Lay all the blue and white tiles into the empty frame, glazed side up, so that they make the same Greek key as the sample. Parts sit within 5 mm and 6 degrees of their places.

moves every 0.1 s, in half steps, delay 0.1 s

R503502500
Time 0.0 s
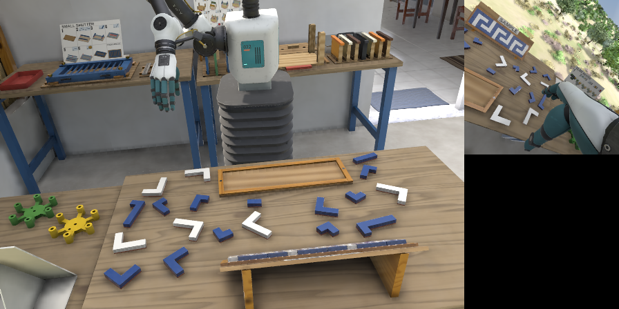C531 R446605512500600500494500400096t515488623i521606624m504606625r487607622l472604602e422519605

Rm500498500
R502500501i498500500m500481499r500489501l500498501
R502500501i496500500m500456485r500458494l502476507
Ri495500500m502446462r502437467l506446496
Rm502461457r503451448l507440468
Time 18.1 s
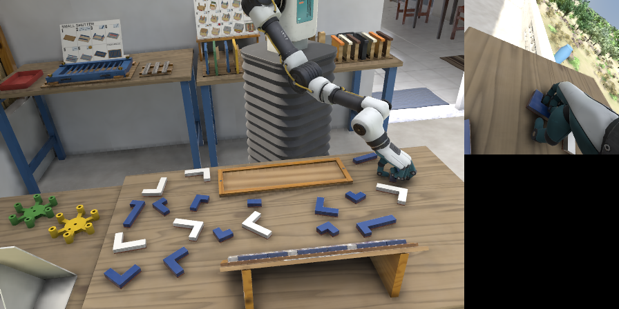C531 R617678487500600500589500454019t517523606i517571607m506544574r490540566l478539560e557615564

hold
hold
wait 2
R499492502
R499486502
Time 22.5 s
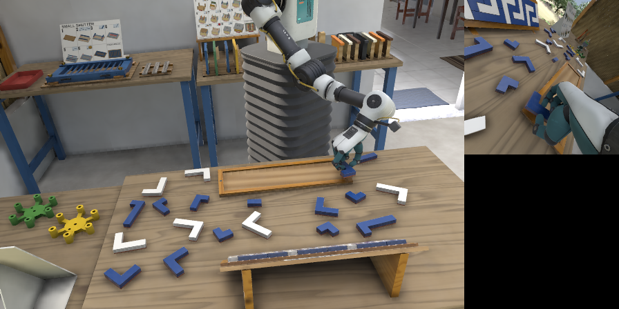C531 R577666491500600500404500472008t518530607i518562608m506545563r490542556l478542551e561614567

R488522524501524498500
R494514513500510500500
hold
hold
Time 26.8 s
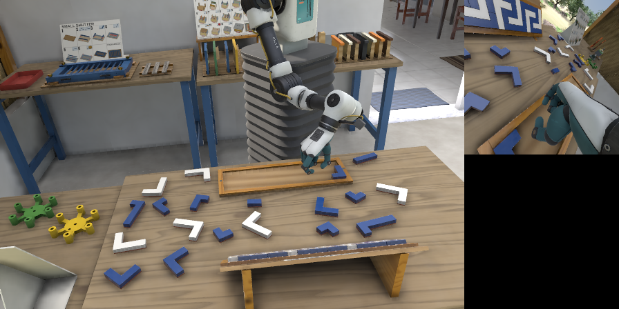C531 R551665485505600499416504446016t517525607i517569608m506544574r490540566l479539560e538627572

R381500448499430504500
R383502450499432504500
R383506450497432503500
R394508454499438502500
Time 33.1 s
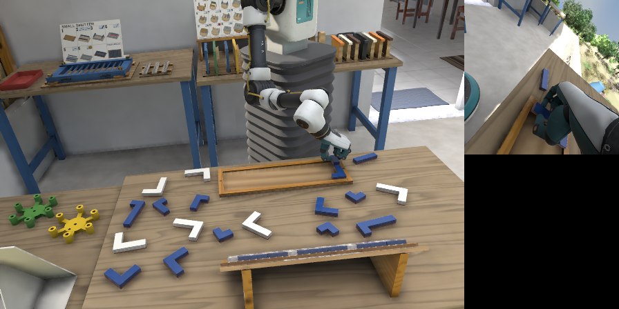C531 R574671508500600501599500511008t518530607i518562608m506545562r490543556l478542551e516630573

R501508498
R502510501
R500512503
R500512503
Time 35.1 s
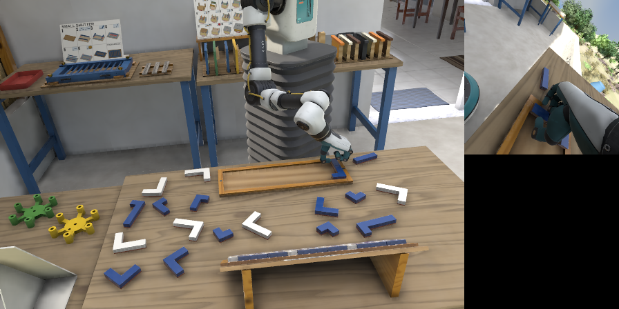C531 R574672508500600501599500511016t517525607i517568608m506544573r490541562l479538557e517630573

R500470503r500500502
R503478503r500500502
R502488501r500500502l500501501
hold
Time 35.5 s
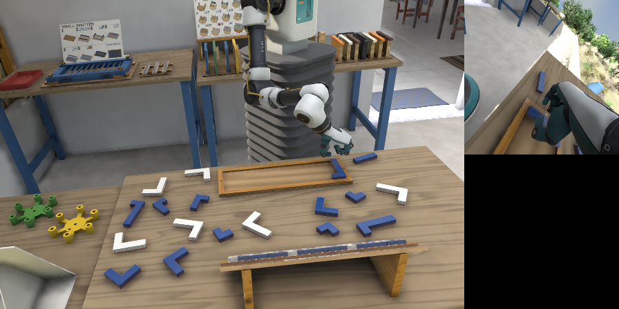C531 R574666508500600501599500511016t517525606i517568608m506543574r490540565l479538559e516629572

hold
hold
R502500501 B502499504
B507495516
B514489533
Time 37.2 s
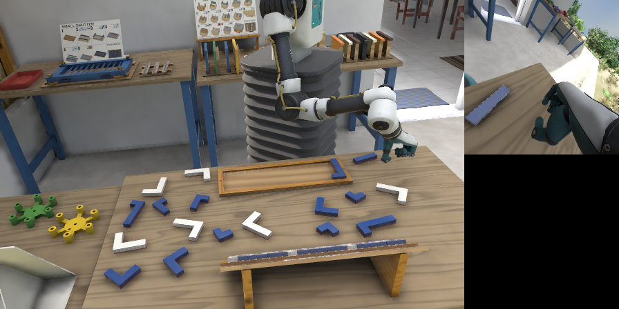C531 R618665496500600501590500544016t517525606i517568608m506543574r490541566l478539560e542629536

hold
hold
hold
R494496482500486500500
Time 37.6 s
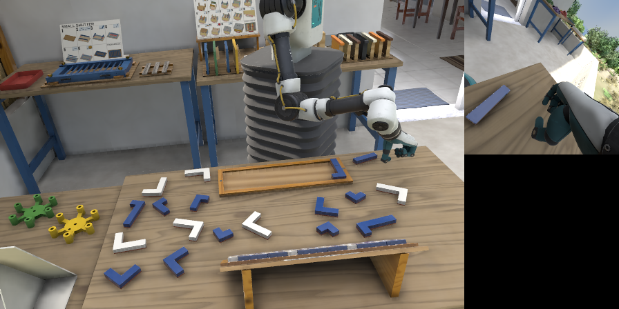C531 R618665496500600501590500544016t517525606i517568608m506543574r490541566l478539560e542629536

R488490456500470500500
R482494429500454500500
R476502417497444500500
R478504418498444499500
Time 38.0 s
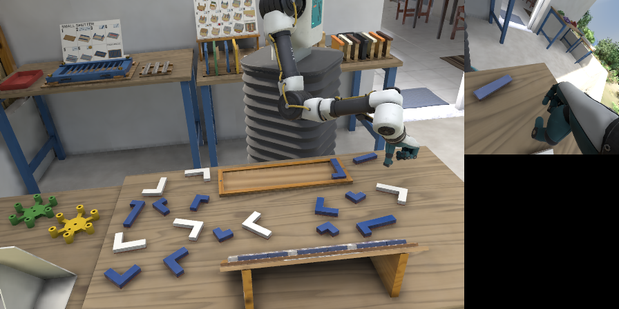C531 R616664487499600501579500561016t517525606i517568608m506543574r490541566l478539560e545624526

R482508429500450500500
R485516447500462500500
R489524467498474499500
R493520484497486500500
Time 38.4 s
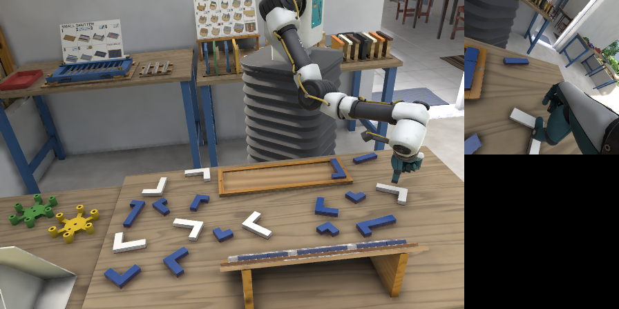C531 R611666471500600501552499586016t517525606i517568608m506543574r490541566l478539560e559610513

R497510495
hold
hold
R500502503500500500500
R500510503
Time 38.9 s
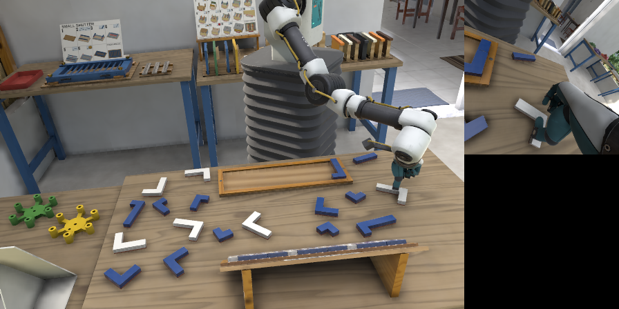C531 R610669468500600500546500589016t517525606i517568608m506543574r490541566l478539560e563606511

R500520503
R500526503
R502526501
R502522501
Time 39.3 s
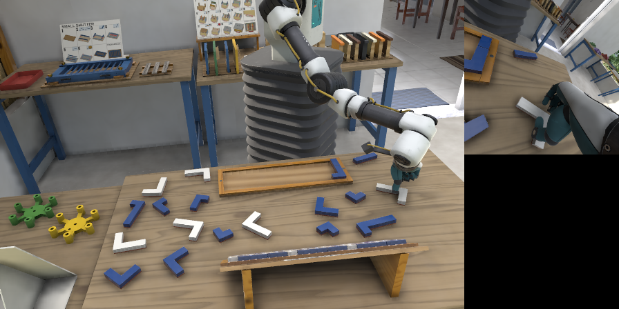C531 R610671469500600500546500589016t517525606i517568608m506543574r490541566l478539560e565605511

R500516503
hold
hold
hold
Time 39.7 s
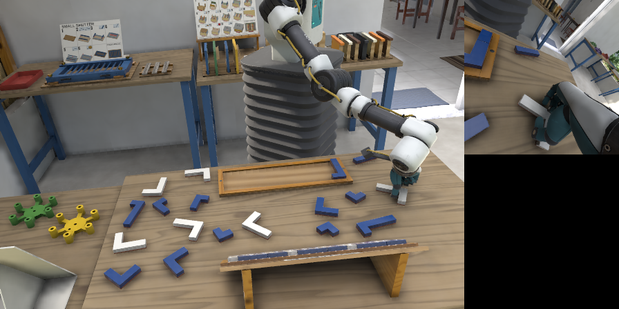C531 R610676469500600500546500589016t517525606i517568608m506543574r490541566l478539560e567602510

Rt500505500i500495500
hold
Ri501495500
Ri501495500
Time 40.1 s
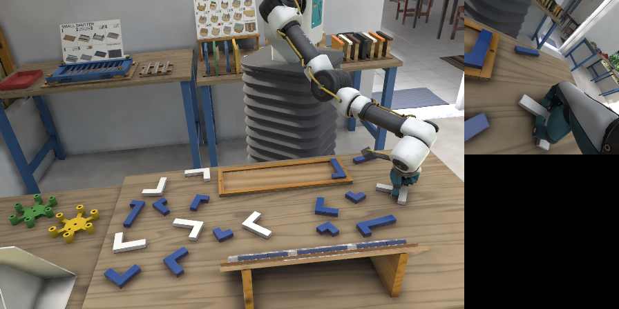C531 R610676469500600500546500589010t517529607i518564608m506543574r490541566l478539560e567603510

Rt500497500i500499500
Rt500501498i500496498m500500499r500500499l501500499
Rt501507497i501493496m500500497r500500497l501500497
Rt501511496i502490495
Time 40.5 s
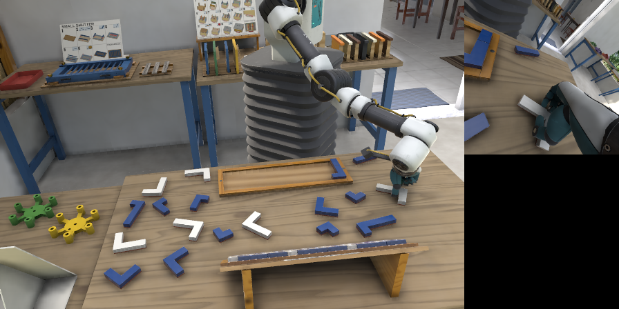C531 R610676469500600500546500589010t517528606i518562608m506543574r490541565l479539559e567603510

R500494503m500500497r500500497l501500497
R500480503t501511495i502488494m500500497r500500497
R499468502t501512495m500500497l500500498
R499460502m500500497r500500497l500500498
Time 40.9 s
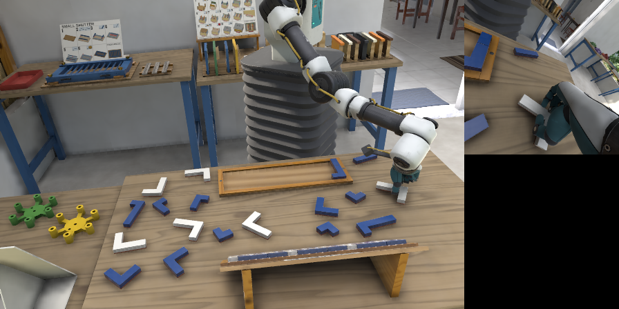C531 R611674469500600500546500589008t518530607i518562608m506544570r490540561l479539556e566604511

R500462503
R502472501i502488494m500500497r500501497l500501498
R500484503
Rm500500497l500501498
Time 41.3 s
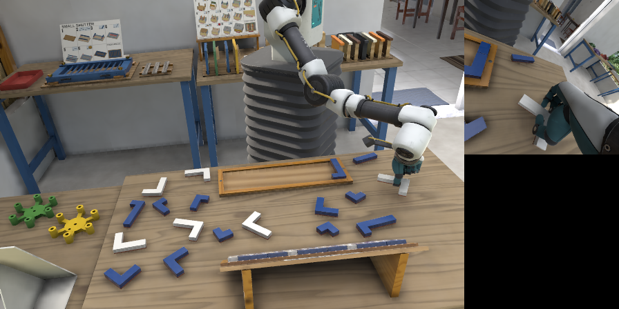C531 R611666468500600500546500589008t518530607i518562608m506544566r490541558l479540553e562606511

Rm500501498r499501499
hold
hold
Rm500501499r500501499l500501499 B498499496
B491497484
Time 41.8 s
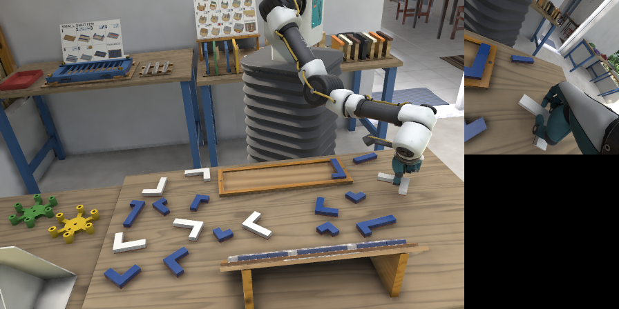C531 R610665469500600500546500589008t518530607i518562608m506544563r490542557l478541552e562607511

B481495467
B473493451
B466492440
B463491435
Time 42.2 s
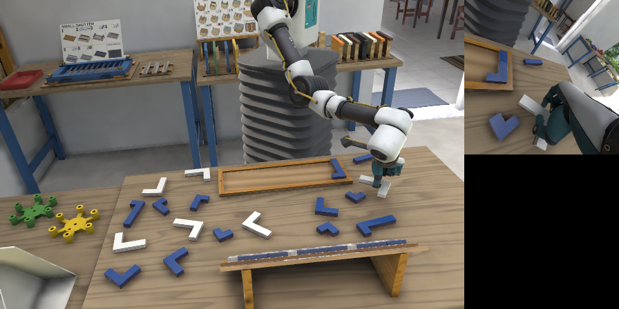C531 R596666467500600500552500585009t518530607i518562608m506545563r490543556l478542551e546607514

B464491436
B467492440
R504500501 B472493450
B481495464
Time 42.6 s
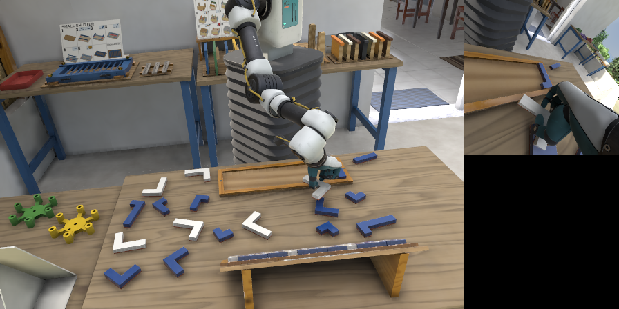C531 R548665470500600500569500572009t518530607i518562608m506545563r490543556l478542551e514607525

B490497481
hold
hold
Rt499512493r500501500
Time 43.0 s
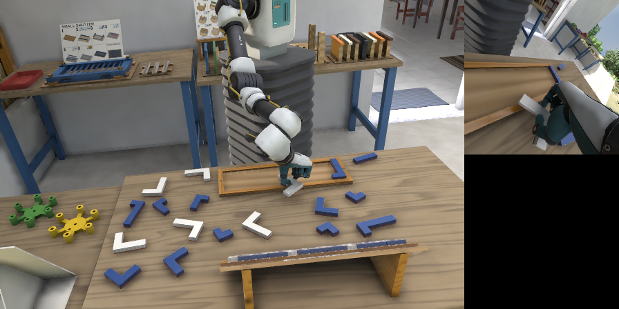C531 R533665473501600500574500567009t518530607i518562608m506545563r490543556l478542551e503607530

hold
hold
hold
hold
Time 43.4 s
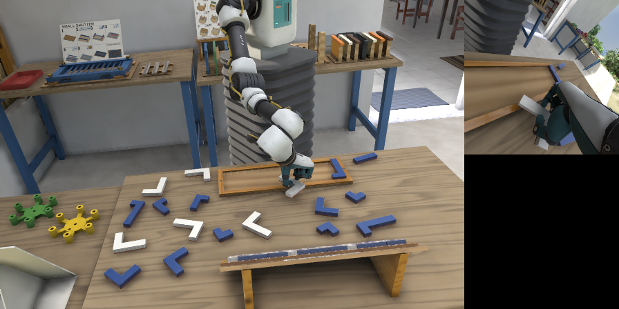C531 R534665473500600500574500567008t517530607i518562608m506545563r490543556l478542551e503607530

R506500505500502500500
R529496522500514500500
R555492544500528500500
R579494568500542500500
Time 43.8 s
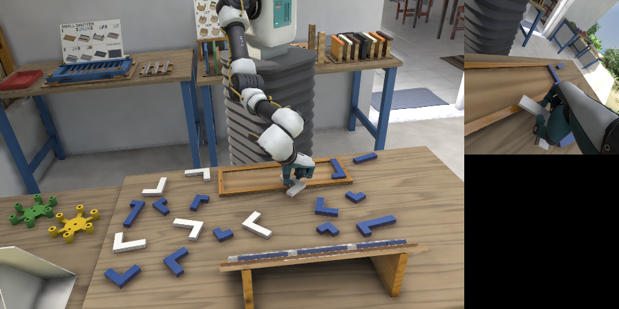C531 R537665474500600500577500564008t517530607i518562608m506545563r490543556l478542551e502609532

R597498578500550500500
R603502583500554500500
R600504577500552500500
R583510566500544500500
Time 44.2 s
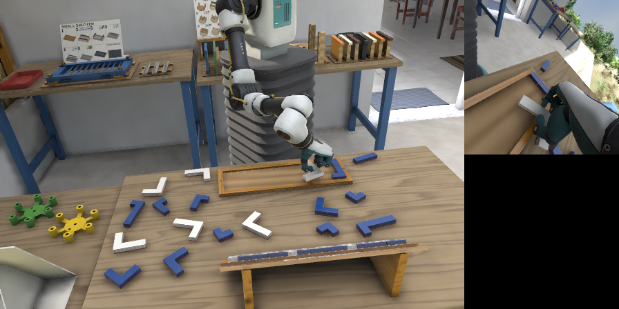C531 R553664487500600500592500539008t517530607i518562608m506545563r490543556l478542551e503624550

R556516545498530499500
R530516523498516499500
R511508509500506500500
R503502503
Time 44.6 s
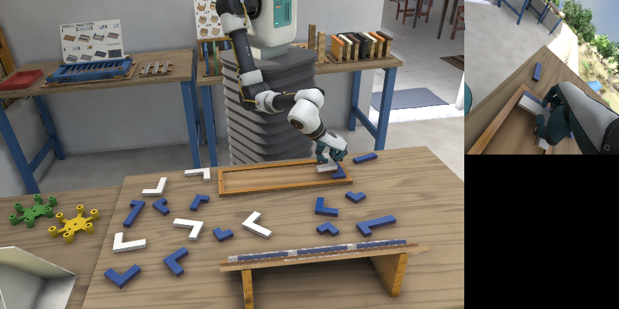C531 R568667499500600500599500511008t517530607i518562608m506545563r490543556l478542551e512630565

hold
hold
hold
R500502500502502501500
R499506502503508503500
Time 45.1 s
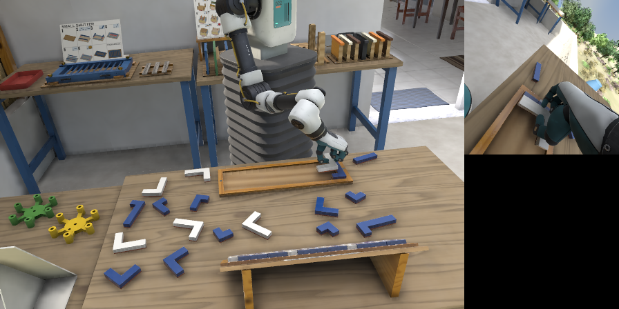C531 R569667500500600500600500510008t517530607i518562608m506545563r490543556l478542551e512630565

R499508502503508505500
R500510503
R502510501
R502512501
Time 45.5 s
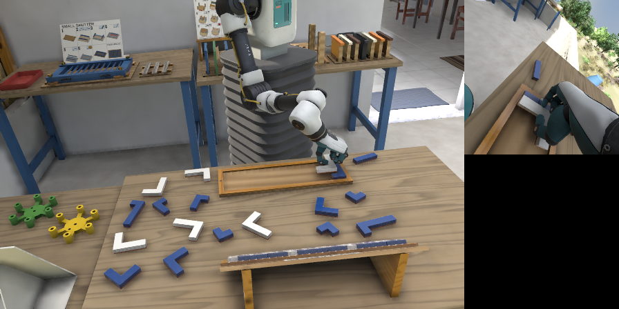C531 R569669500497600502600503505008t517530607i518562608m506545563r490543556l478542551e513629565

R502510501
R501506498
R501506498
R500508500
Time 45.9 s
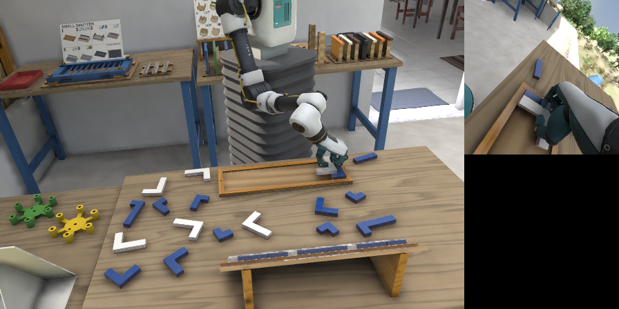C531 R569671499497600502600503506008t517530607i518562608m506545563r490543556l478542551e513629565

R502508501
R504506501
hold
hold
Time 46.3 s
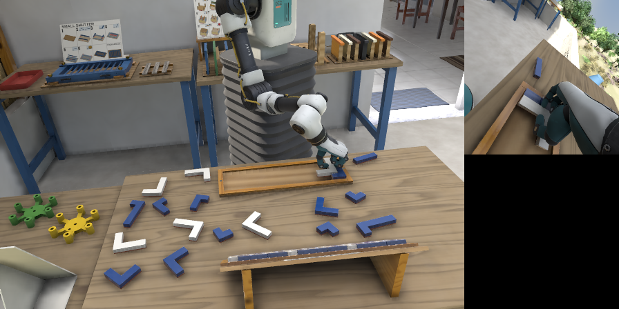C531 R569672499497600502600502506008t517530607i518562608m506545563r490543556l478542551e513629565

hold
Rt500506497i501493497
Rt500499500i500499500
Rt500498500i500502500
Rt500495501i500505500
Rt500495500i499507500m500499503r500499502l500499501
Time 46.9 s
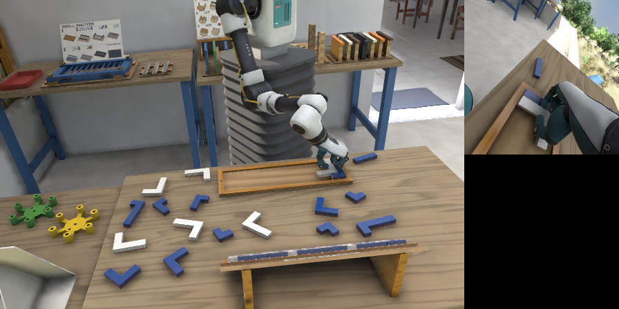C531 R569672499497600502600503506009t517529607i518562608m506545563r490543556l478542551e513629565

Rt500497499m500499506r500498505l501498505
Ri499504499r500499504l500499504
Rm500500506r500497504l501498504
R502494501m500500505r500498504l501499504
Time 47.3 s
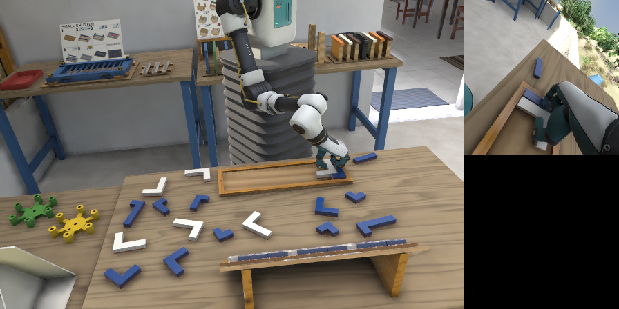C531 R569672499497600502600503506016t517525607i517568608m506544567r490542559l478540554e513629565

R502480501i500499500m500499505l501500504
R504468493500508500500r500500502
R508466478500520500500t500501500r500500502
R517474459498536499500l500500501
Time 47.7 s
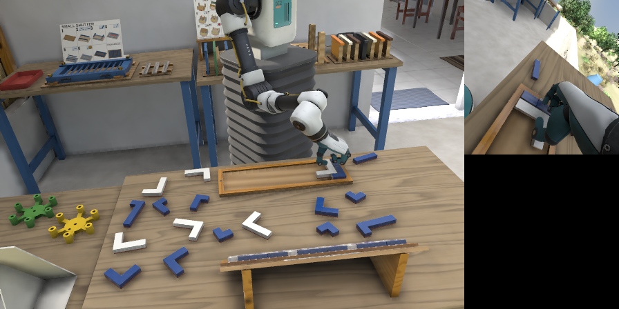C531 R570668499497600502600503503016t517525606i517569607m506543574r490540564l479539559e513629564

R524486441498550499500r500501501
R527496431498558499500
R528500427497562500500
R527504428497562500500
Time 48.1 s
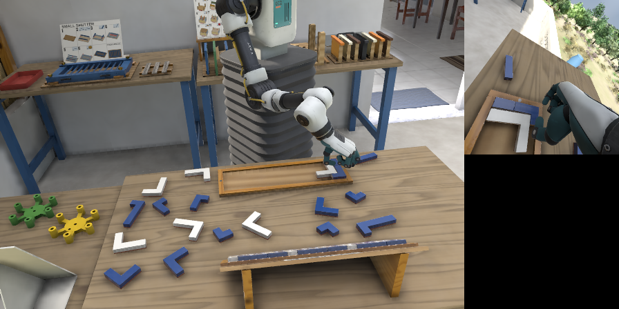C531 R574664487499600503595502470015t517526606i517569607m506543574r490540566l479539560e518627561

R528506427496562499500
R529508432496560499500
R525510440496554502500
R519514453496542502500
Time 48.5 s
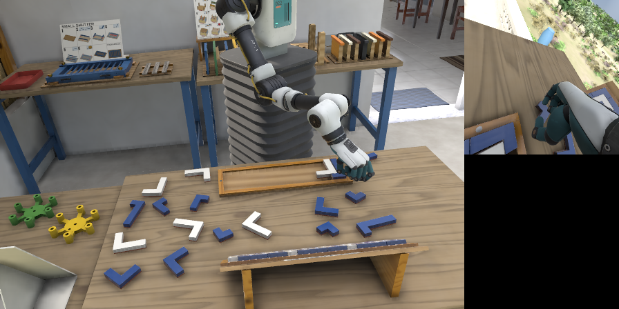C531 R579665471500600502572501431015t517526606i517569607m506543574r490540566l479539560e526621557

R515520470497526500500
R507520485497514500500
R502510494497506500500
hold
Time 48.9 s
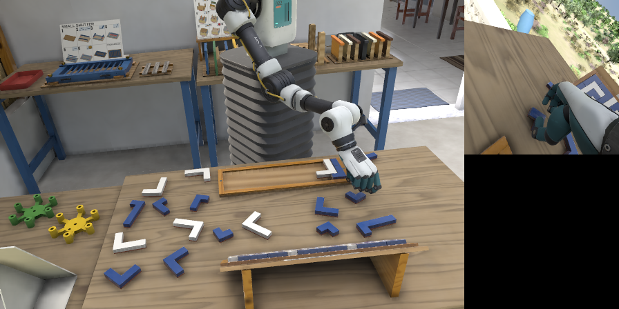C531 R582668463500600500555500417015t517526606i517569607m506543574r490540566l479539560e532617553

R500500503
R500500503500500500500
R500506503
R500516503
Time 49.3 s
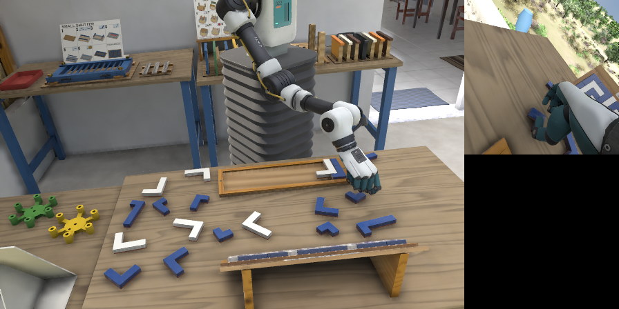C531 R582669463500600500554500416015t517526606i517569607m506543574r490540566l479539560e532617553

R500524503
R500528503
R502524501
R500518500
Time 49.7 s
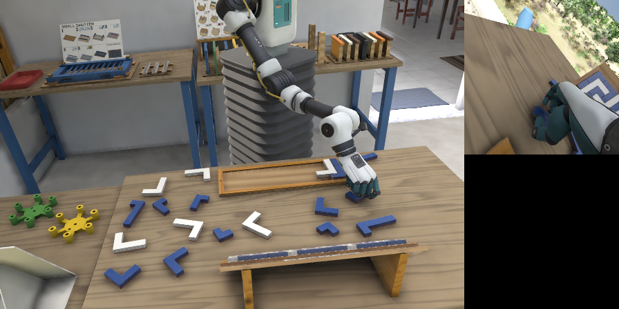C531 R582673463500600500555500416015t517526606i517569607m506543574r490540566l479539560e532617553

R500512500
hold
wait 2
R500500503t501504500i501495500
hold
